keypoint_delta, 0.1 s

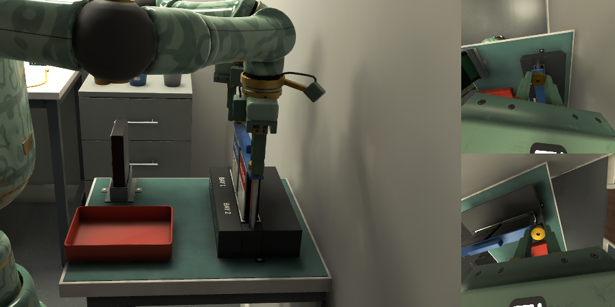R 62 350 793, 1 100 0, -1 0 -100, 26. L 37 352 1042, -1 100 0, 97 1 -26, 26. Base. Camera 1356, 2 39 92, 100 -5 0

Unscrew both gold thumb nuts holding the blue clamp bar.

R499500500488499470509499527 L500500501476499521526500486 B500500500
